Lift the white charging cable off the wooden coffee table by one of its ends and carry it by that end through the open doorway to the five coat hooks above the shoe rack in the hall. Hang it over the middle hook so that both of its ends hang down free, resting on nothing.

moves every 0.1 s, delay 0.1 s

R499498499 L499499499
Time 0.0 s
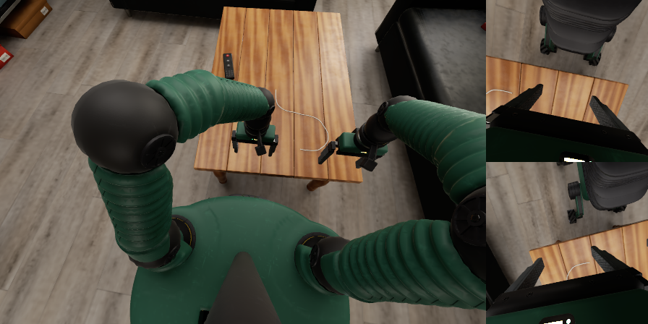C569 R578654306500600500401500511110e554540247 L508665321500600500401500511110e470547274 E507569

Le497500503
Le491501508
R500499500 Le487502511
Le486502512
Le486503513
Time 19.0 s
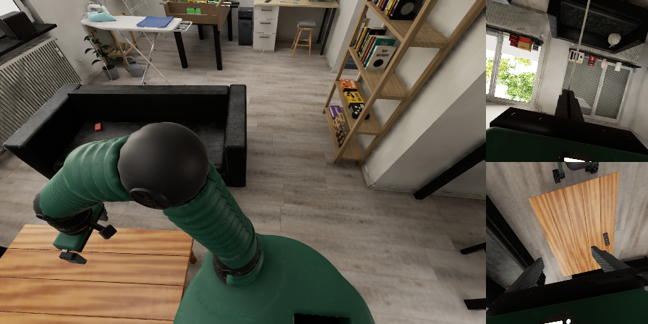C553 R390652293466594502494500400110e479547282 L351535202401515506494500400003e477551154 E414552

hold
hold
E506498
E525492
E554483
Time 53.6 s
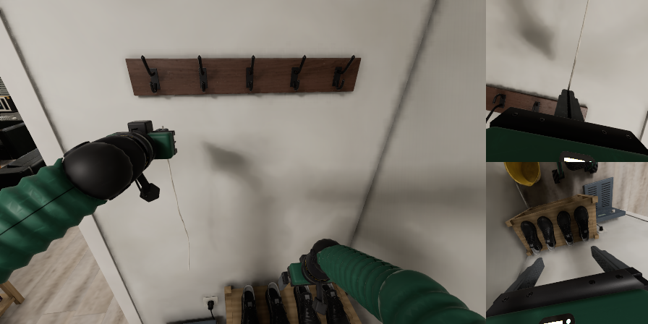C528 R544662346497594534400500491110e546556255 L448544370491516598400500490003e419560237 E495527

hold
hold
hold
hold
hold
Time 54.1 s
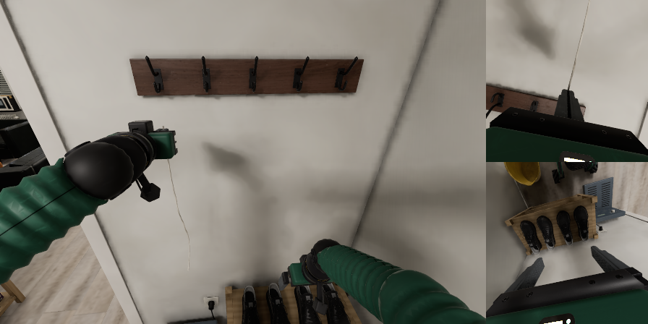C528 R545662346497594534400500491110e549556256 L449544370491515598400500491003e421560238 E495527

hold
L500498498
hold
hold
hold
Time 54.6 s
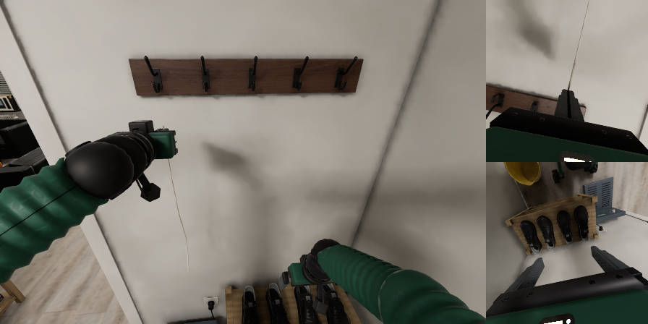C528 R545662346497594534400500491110e548556256 L449544370491515598400500490003e421560238 E495527

R500498499
R500495499e500497501 L501495498e500496500
R500490499e500491501 L500490498e500491500
R500485499e500486501 L500484498e500485500
R500480498e500482501 L500480498e500481501
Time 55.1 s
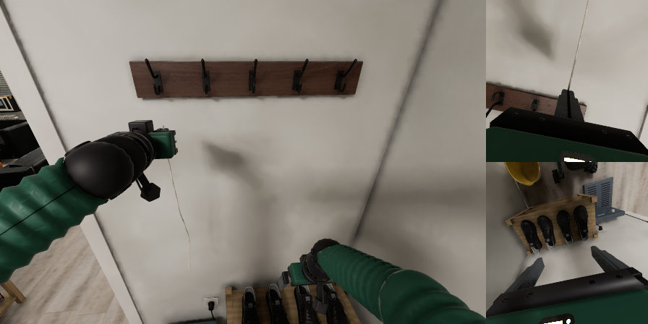C528 R544662346497594534400500491110e548556256 L449544370491515598400500490003e421560238 E495527

R500475498e500479500 L500475498e501479501
R500471499e500478498 L500471498e502478502
R500474499e500479500 L501474498e501479502
R501478499e500479501 L501478499e501479501
R501479499e500479502 L500479499e500479500
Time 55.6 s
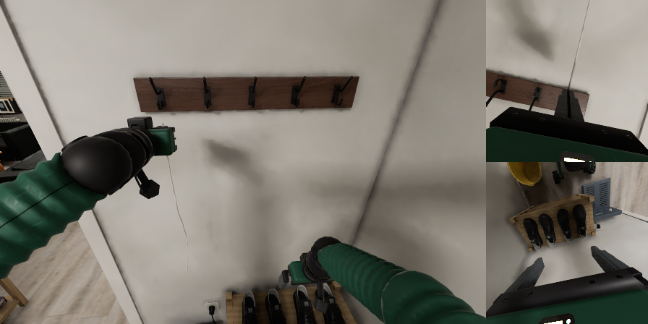C528 R544660346497594534400500491110e548557255 L449542370491516598400500490003e421561239 E495527

R500478499e500479501 L500478499e500479500
R500477499e500479501 L500477498e501479501
R500478499e500479501 L500478498e500479500
R500478499e500479501 L501477498e500479500
R500477499e500479501 L501477498e501479501
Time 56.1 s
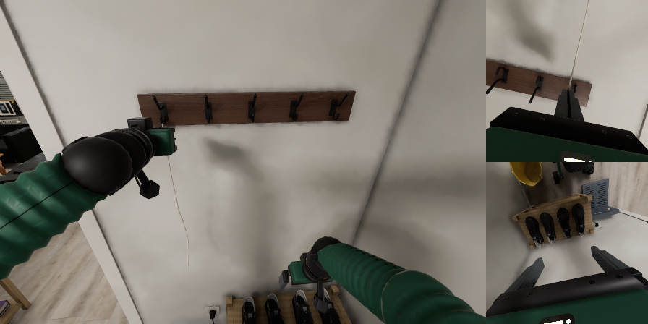C528 R544660346497594534400500491110e548557255 L449543370491515598400500490003e422561239 E495527

R501478499e500479501 L500478498e500479500
R501479499e500479501 L500478498e500479500
R500479498e500479501 L500478498e500479501
R500477498e500479500 L501477499e501479501
R500477499e500479501 L501478499e501479501
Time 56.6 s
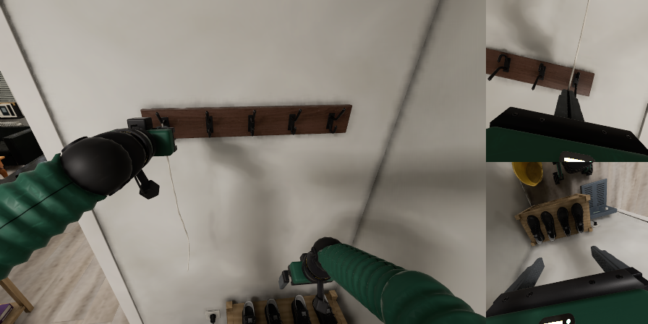C528 R544660346497594534400500491110e548557255 L449543370491516598400500490003e421561238 E495527

R500478499e500479501 L501478498e500479500
R501478499e500479501 L500478498e500479500
R501477499e500479501 L500477498e501479501
R500478499e500479501 L500478498e500479500
R500482499e500480503 L501482498e499479499
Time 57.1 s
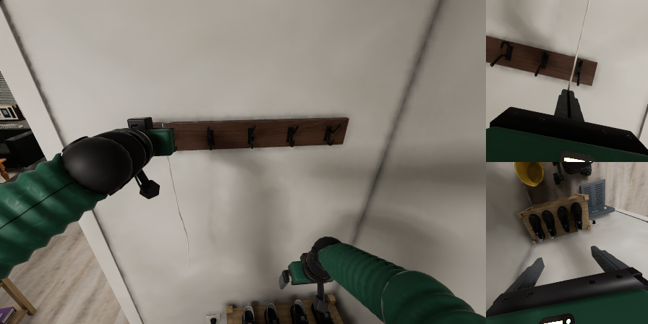C528 R544660346497594534400500491110e548556255 L449543370491516598400500490003e421560238 E495527

R500488498e500484504 L500487498e499483499
Re500492503 Le500491500
hold
hold
hold
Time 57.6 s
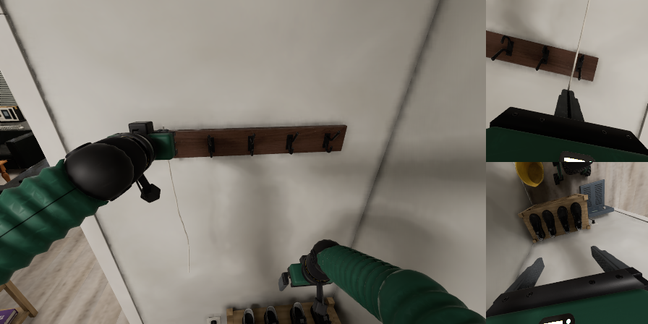C528 R544662346497594534400500491110e548556256 L449544370491516598400500490003e421560238 E495527

R501497499 L501497498
hold
hold
hold
hold
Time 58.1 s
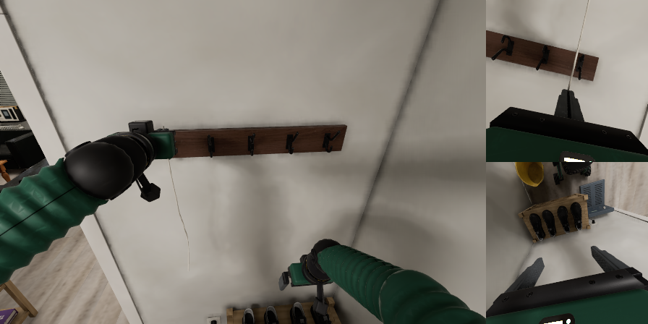C528 R545662346497594534400500491110e548556256 L449544370491515598400500490003e421560238 E495527

hold
hold
L516498503502504503500
L533498508503508506500
L547499513504510509500
L554499516505512511500
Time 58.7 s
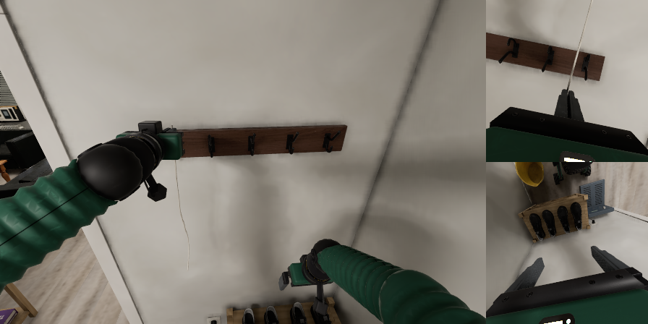C528 R545662346497594534400500491110e549556256 L456544372495513599400496496003e424560240 E495527

L558498516505513512500
L558498515505514511500e518500521
L557498516506514511500e511504529
L552497518506514512500e506510537
L539497524505511514500e504515544
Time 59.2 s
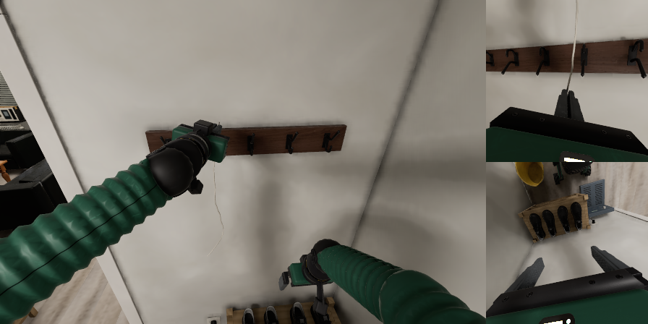C528 R544662346497594534400500491110e548556256 L484544382516506599405475517003e433559250 E495527

L525497530505507515500e504520547
L511495536506504517500e508524548
R499499499 L503495539506502518500
L504496536506501518500
L510496530506500518500
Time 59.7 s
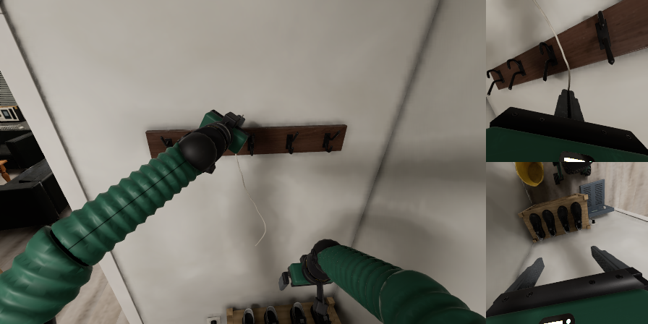C528 R544662346497594534400500491110e548556256 L497543399527504596419447525003e438569273 E495527

L523499519506500519500
L534504509506500519500
L538510503506500519500
L536517501506500519500
L530524501506500518500
